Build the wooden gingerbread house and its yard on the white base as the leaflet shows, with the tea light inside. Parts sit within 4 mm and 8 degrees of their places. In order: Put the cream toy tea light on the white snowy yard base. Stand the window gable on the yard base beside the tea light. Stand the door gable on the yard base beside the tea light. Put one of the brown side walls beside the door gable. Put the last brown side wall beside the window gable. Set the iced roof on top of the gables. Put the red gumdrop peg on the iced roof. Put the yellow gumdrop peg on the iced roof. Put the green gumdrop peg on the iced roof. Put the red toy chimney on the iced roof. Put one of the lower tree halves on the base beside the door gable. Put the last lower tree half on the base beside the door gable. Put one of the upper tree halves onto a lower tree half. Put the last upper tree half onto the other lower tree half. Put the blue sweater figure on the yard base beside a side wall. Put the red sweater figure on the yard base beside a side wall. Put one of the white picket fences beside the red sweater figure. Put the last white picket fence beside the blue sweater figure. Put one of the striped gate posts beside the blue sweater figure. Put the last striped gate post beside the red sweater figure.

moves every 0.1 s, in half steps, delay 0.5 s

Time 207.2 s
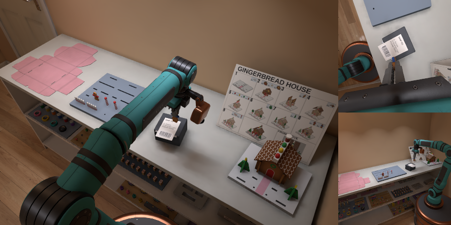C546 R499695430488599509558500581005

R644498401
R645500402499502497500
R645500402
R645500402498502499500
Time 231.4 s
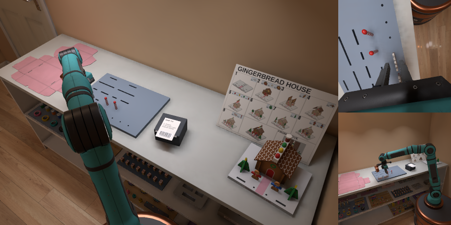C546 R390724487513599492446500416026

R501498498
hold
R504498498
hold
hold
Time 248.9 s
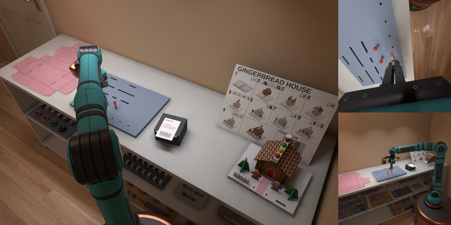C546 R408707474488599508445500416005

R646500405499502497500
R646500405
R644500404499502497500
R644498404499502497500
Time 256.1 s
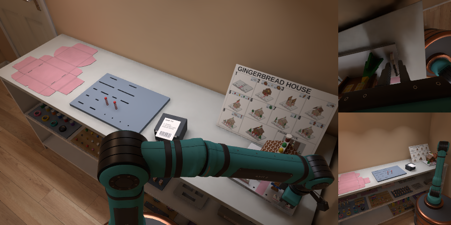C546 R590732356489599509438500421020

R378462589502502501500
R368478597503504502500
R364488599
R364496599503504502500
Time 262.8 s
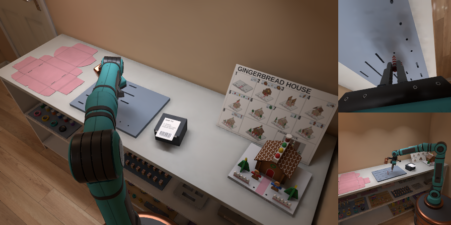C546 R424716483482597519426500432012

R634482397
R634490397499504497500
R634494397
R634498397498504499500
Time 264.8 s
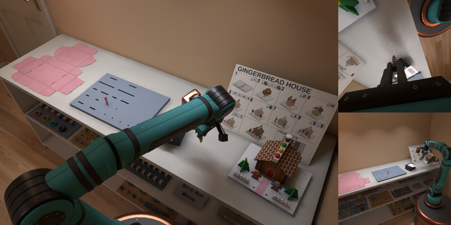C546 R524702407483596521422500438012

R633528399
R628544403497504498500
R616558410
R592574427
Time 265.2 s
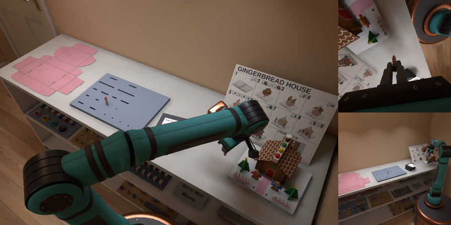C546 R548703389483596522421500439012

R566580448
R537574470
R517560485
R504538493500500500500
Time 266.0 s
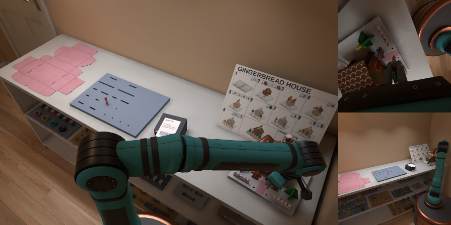C546 R579720365484597521420500440012

hold
hold
hold
R496496499
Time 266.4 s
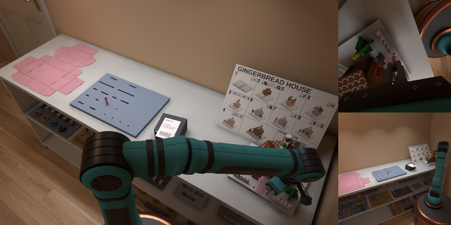C546 R580724364484596521420500440012

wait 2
R497500498
R498506499
R498510499
R498512499
R498512499
R497512498
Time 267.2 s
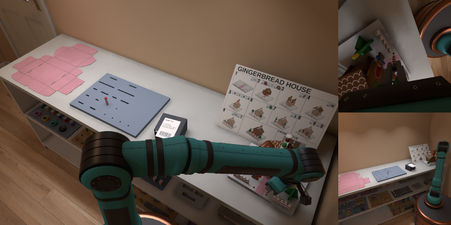C546 R579723364484597521420500440012

R498512499
R498512499
R498512499
R497512501
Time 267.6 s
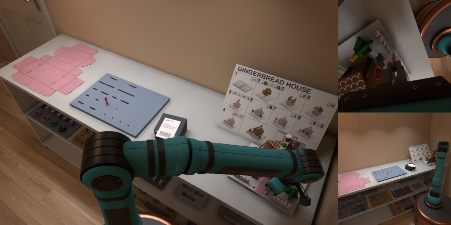C546 R579725365484596521420500440012

R496512499
R498510499
R497508498
R498504499
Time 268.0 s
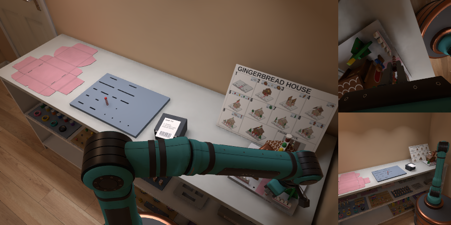C546 R579728364484596521420500440012

R498498499
hold
hold
hold
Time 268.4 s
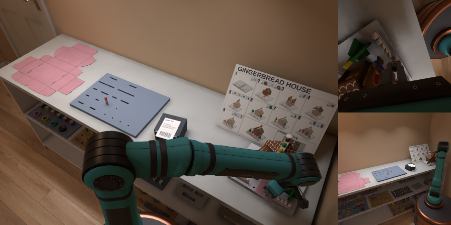C546 R579729365484596521420500440012

hold
hold
R498498499500500500514
hold
hold
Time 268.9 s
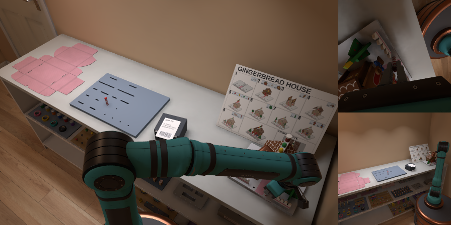C546 R579729365484596521420500440012

hold
R497492498
R497472498
R496450499
R489436505
R476434515
R449442536498498499500
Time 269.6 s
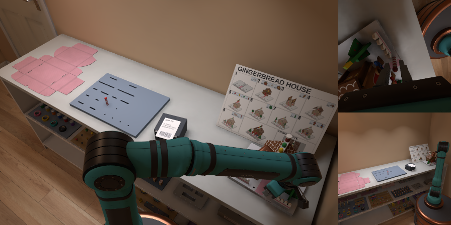C546 R579730365484596521420500440026

R422450556497494498500
R394460576495488497500
R374470587494482494503
R365480593494480494500
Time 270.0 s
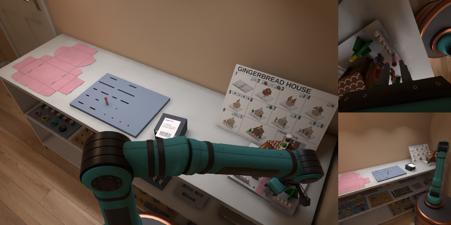C546 R579724365484596521420500440026

R363486596494478494500
R362490598494478494500
R361492599494478494500
R359494598494478494500
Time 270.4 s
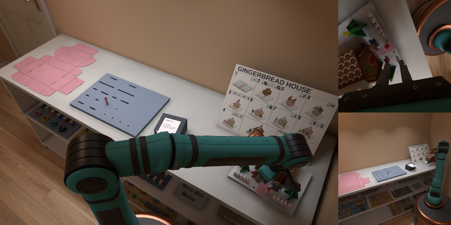C546 R569716372485597519421500438026

R359498598496478495500
R362498598496478495500
R366500595497478493503
R369498595497478493500
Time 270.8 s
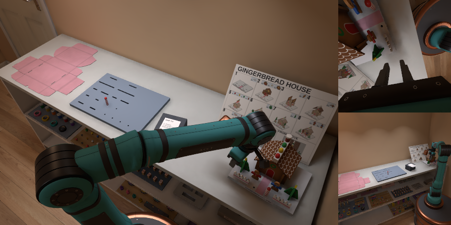C546 R545713390487598512430500429029

R369498595497480493500
R369498595497480493500
R368498597499480494500
R366498598499478494500
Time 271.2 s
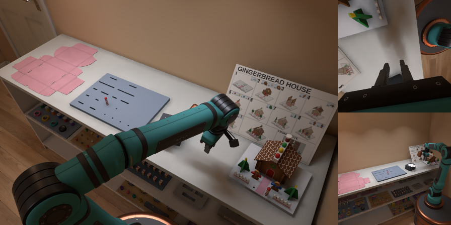C546 R526713404489599508438499422029

R365498600499478494500
R363498600497478493500
R363500600497478493500
R361500602497478493500
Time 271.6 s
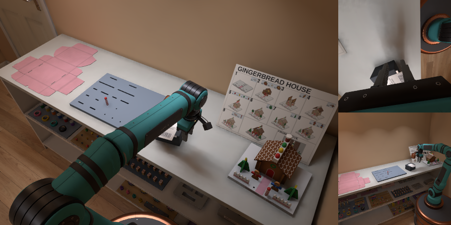C546 R503713421494600503448500414032

R361500602497478493500
R361500602497478493500
R361500602499478494500
R361500602499478494500
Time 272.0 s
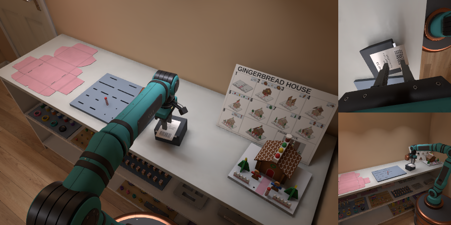C546 R481713437498600501459500409032

R361500602500478493500
R361502602498478492500
R363506603498478492500
R363510603498478492500
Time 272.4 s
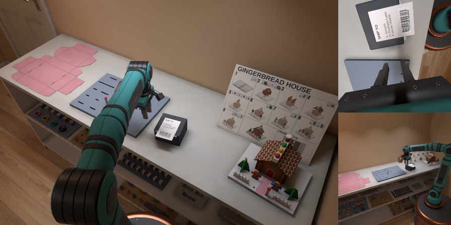C546 R463713451503600499469500405032

R366514603500478493500
R374518594502482494500
R388524584501486496500
R414530563
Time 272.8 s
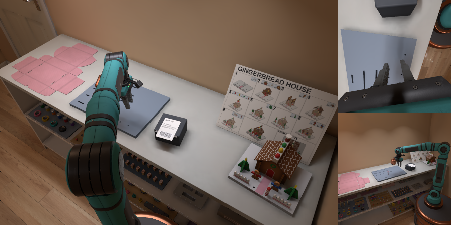C546 R438713470509600498482500402032

R445536542
R471528522
R489516509
hold
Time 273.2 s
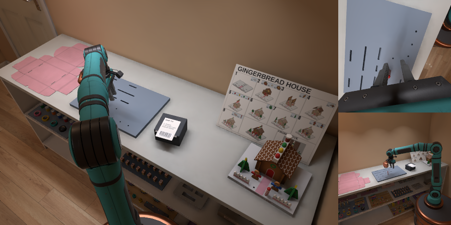C546 R417715486514599499493500400032

hold
hold
hold
hold
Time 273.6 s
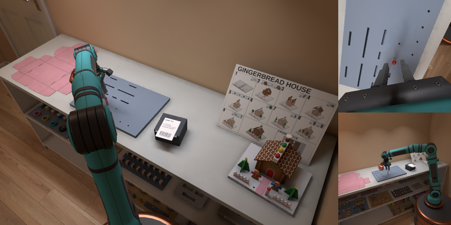C546 R408721493514599499496500400032

R502498497
R505498496
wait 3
R501516498
R501536498
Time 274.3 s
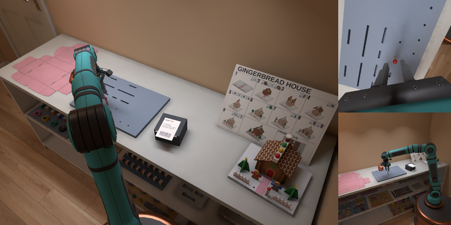C546 R408721493514599499496500400032

R501550498
R501548498
R501532496
hold
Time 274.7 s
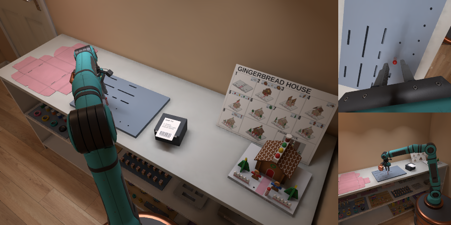C546 R408721493514599499496500400032

hold
R501498498500500500468
R501498498
hold
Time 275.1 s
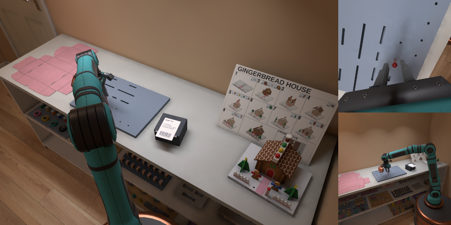C546 R408729493514599499496500400032

hold
hold
hold
R501482498
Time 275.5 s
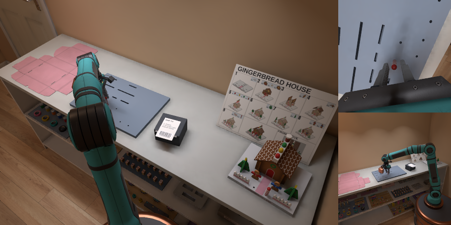C546 R408730493514599499496500400028

R502462497
R507434493
R517414485
R540402469
R567402451
R595412431500502500500
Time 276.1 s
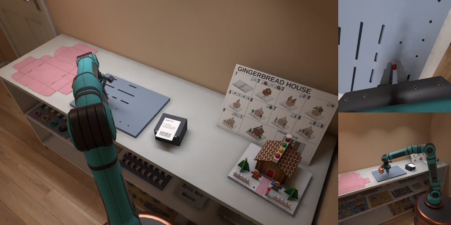C546 R408728493514599499496500400012

R615428416
R626446406
R632462401500502500500
R634472397501504498500
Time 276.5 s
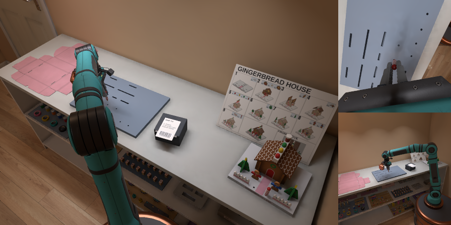C546 R413714489514599499496500400012

R637482397
R637488397499504497500
R637494397
R637496397498504499500
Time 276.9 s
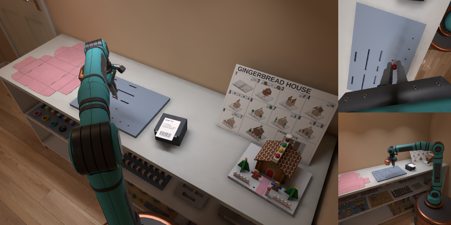C546 R429705478513599499495500400012

R637498397
R637498397
R637498397499502497500
R637498397499504497500
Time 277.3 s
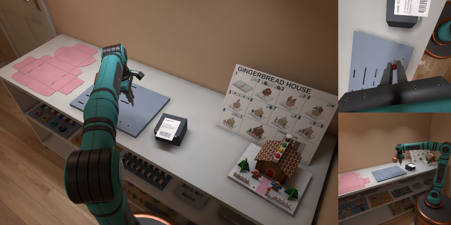C546 R453702459514599499493500400012

R637498397
R636500399
R637500397
R637500397499504497500
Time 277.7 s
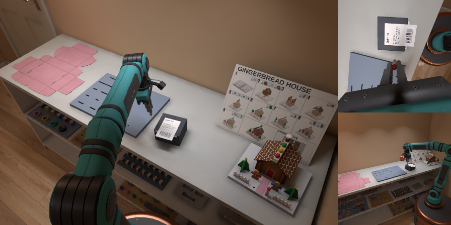C546 R472702445513599499492500400012

R637498397
R637498397
R637498397497504498500
R637500397
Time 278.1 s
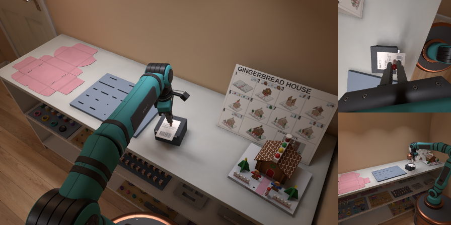C546 R497702427513599499490500400012

R637504397497504498500
R637508397
R637512397499504497500
R637518397
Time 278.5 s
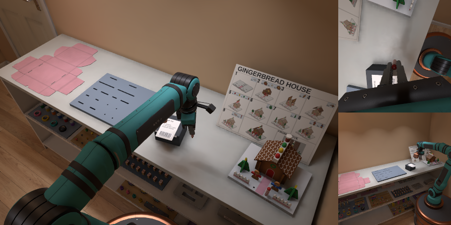C546 R518702411513599499489501401012

R636528399
R631542402
R621556410497504498500
R595572427
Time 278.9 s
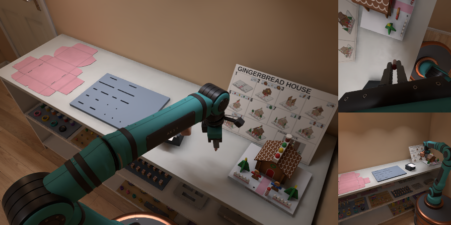C546 R540703395513599499487500401012

R570580446
R541576467
R520560485
R506538494
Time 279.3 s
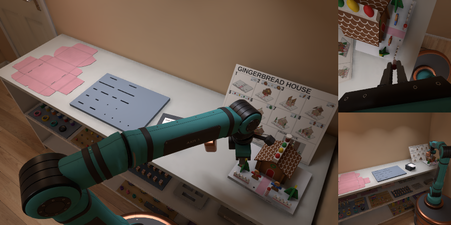C546 R558708381513599499486501401012

hold
hold
hold
hold
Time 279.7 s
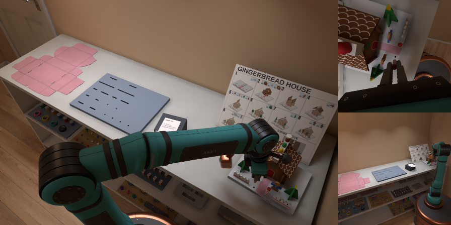C546 R570720372514599497485500401012

hold
R497498498
R494498498
hold
hold
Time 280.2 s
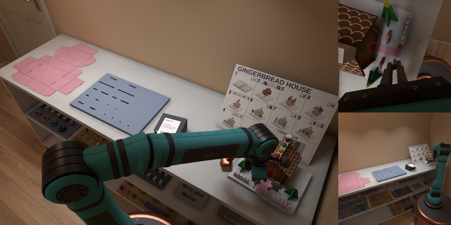C546 R570724372514599497485499401012

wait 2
R498500499
R498504499
R498510499
R497512498
R497512498
R498512499
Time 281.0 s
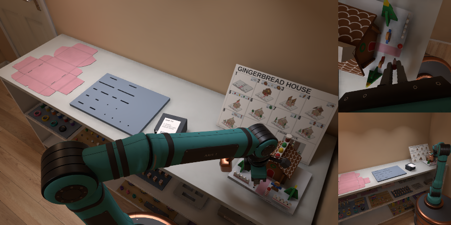C546 R570724372514599497485499401012

R498512499
R498512499
R498512499
R498512499
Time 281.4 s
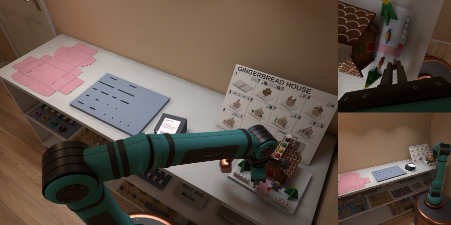C546 R569726372514599497485499401012

R498512499
R498512499
R498508499
hold
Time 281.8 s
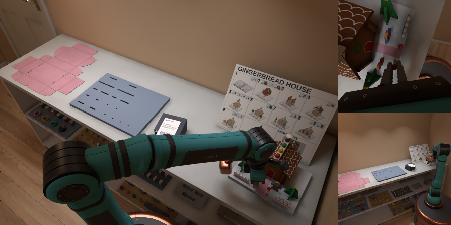C546 R569728372514599497485499401012

R498498499
hold
hold
hold
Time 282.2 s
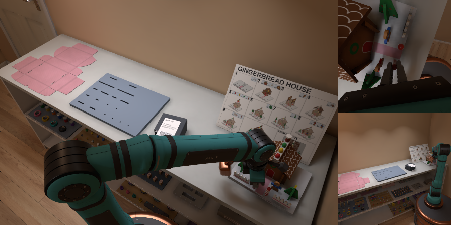C546 R570730372514599497485499401012

hold
hold
R498498499502500501514
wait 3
R497486498
R497466498
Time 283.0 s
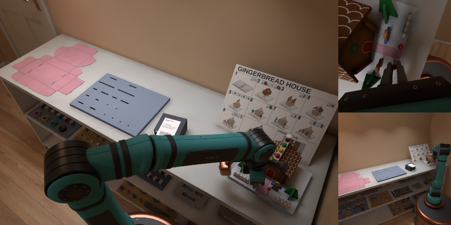C546 R570730372514599497485499401024

R497434498
R495402497
R488374492500500500513
R476356486
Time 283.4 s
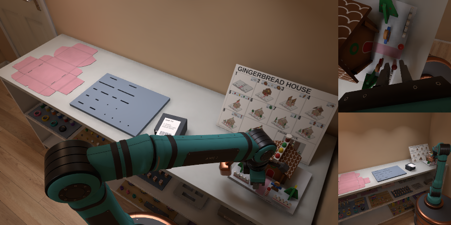C546 R570730372513599498485500401026

R458354477499500504523
R436360462502500508500
R414378449502500511513
R392402435502500511500
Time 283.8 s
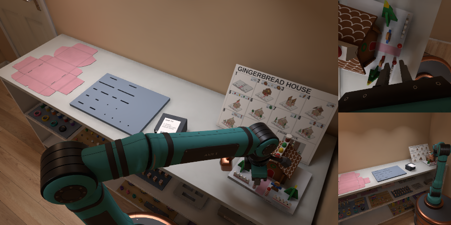C546 R569720372513599498485500401026

R374430425501500513500
R362458419501500513500
R362482419501500513500
R373498424502500511500
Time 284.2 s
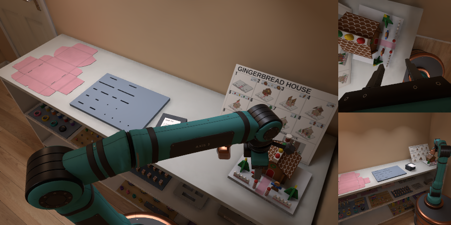C546 R563697368511599498485500401067

R395512437
R423520453
R452524470499500504500
R475516483
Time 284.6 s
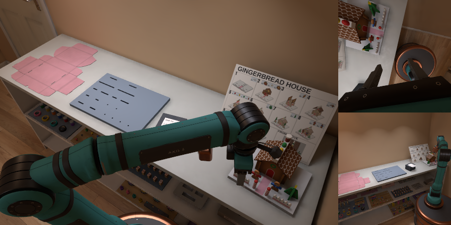C546 R540686355504600500485500401070

hold
hold
hold
hold
